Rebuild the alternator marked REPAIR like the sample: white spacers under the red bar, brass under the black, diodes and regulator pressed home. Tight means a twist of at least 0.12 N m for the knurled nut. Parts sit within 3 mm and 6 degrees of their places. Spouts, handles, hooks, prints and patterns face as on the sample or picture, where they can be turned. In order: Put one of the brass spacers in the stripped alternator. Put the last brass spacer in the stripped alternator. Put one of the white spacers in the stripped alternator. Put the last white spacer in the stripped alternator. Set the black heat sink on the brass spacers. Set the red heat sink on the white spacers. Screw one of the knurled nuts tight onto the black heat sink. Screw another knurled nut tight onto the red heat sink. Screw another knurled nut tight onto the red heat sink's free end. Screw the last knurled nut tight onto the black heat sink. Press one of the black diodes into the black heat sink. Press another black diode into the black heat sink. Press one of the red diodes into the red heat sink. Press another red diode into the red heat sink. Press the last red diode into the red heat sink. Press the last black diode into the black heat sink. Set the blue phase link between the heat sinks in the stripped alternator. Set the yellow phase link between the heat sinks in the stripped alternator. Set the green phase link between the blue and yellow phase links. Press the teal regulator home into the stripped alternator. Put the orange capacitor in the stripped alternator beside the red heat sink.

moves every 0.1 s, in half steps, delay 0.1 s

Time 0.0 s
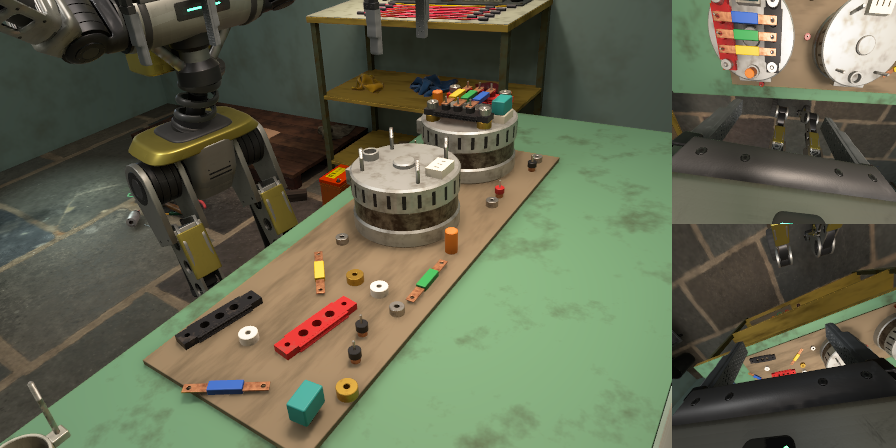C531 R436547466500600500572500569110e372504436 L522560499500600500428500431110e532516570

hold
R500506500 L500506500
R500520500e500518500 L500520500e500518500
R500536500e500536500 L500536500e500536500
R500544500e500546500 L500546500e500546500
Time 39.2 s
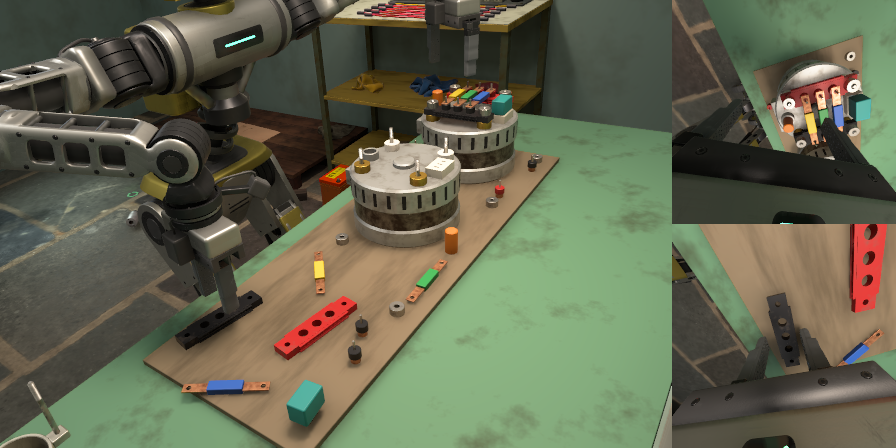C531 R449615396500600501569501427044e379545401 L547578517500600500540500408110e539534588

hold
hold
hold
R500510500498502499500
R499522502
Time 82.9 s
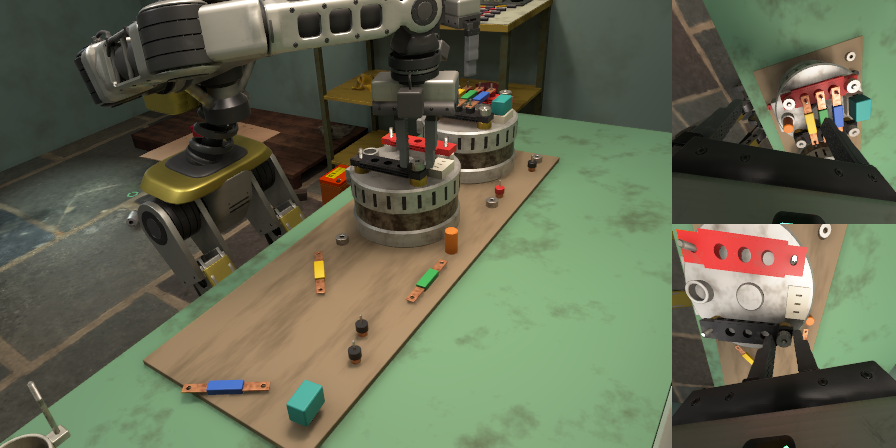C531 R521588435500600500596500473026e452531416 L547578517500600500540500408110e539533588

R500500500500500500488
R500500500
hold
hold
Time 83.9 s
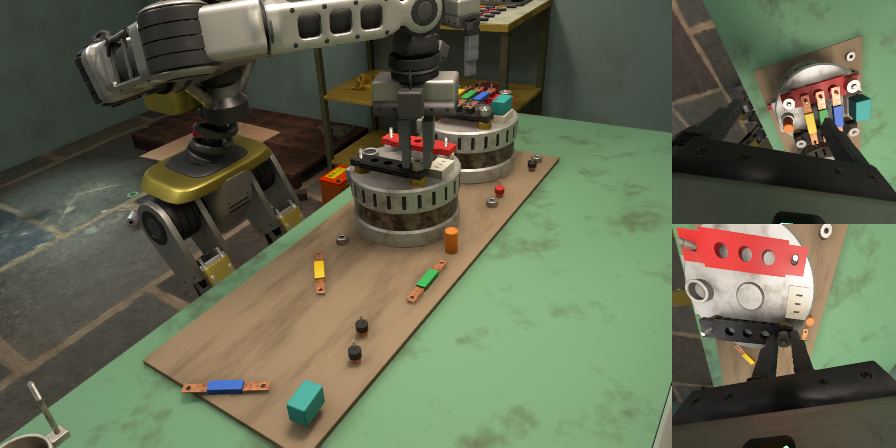C531 R521588435500600500596500472019e452531416 L547578517500600500540500408110e539533588

R500500500500564500500
R500500500500592500500
R500500500500600500500
R500500500500602500500e498484506
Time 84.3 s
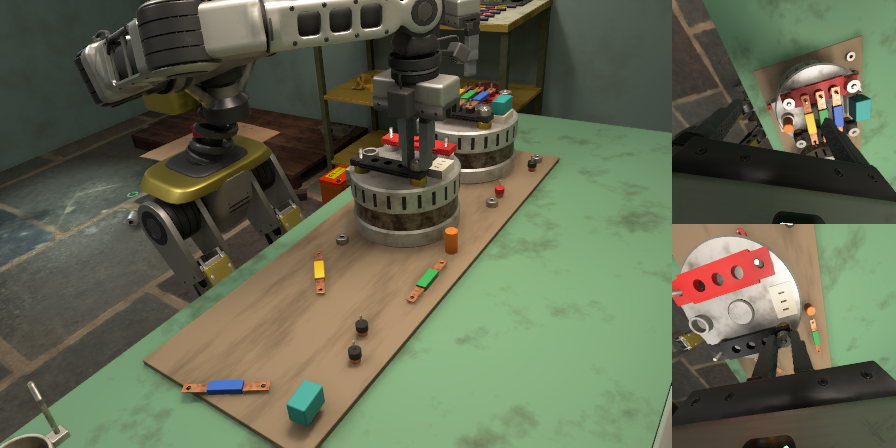C531 R521588435499600500557500418019e452530416 L547578517500600500540500408110e539533588

R500500500500604500500
R500500500500604500500
R500500500500602500500
R501500498500602500500
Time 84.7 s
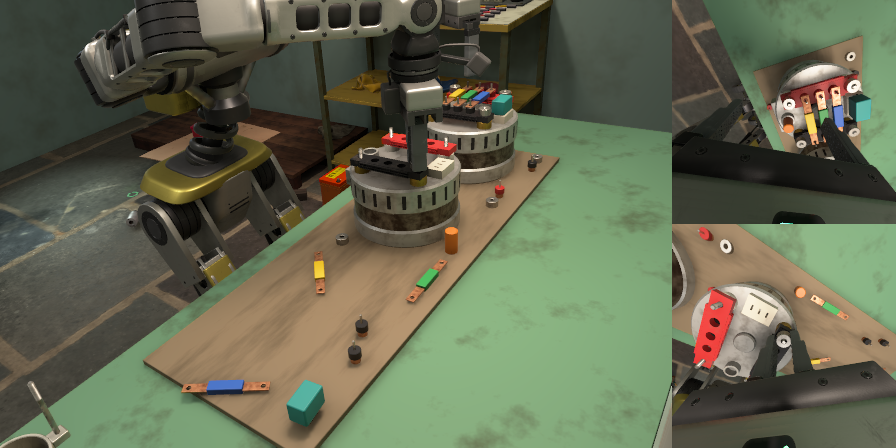C531 R521588435499600500493500400019e452527418 L547578517500600500540500408110e539534588

R501500498500604500500e499484507
R501500498500580500500
R501500498500538500500
R501500498500510500500
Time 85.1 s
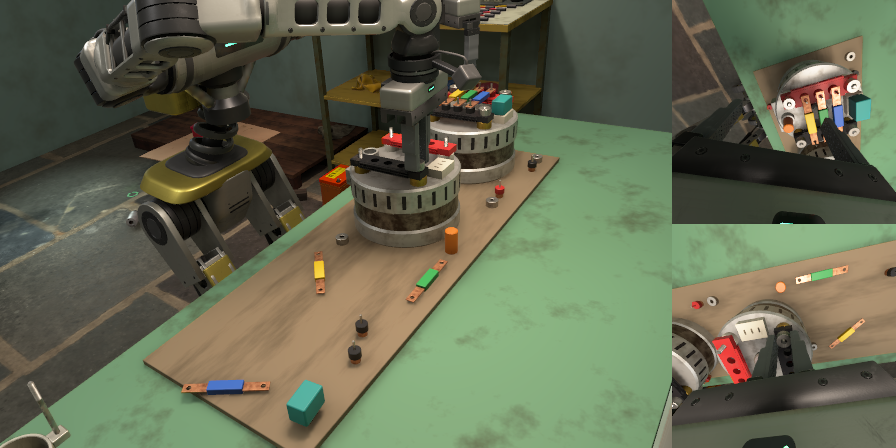C531 R521588435500600500441500419019e452525419 L547578517500600500540500408110e539533588

hold
hold
R501500498500542500500
R501500498500584500500
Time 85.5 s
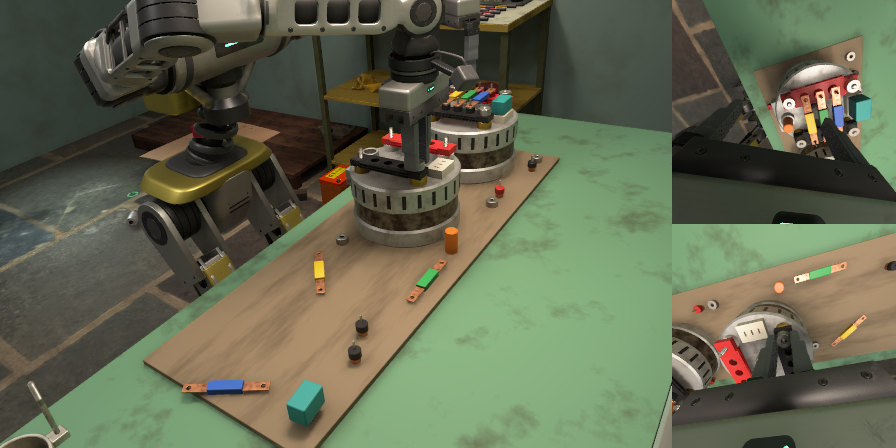C531 R521588435500600500431500427019e452524419 L547578517500600500540500408110e539533588

R501500498500600500500
R501500498500602500500e498478512
R501500498500604500500
R501500498500604500500
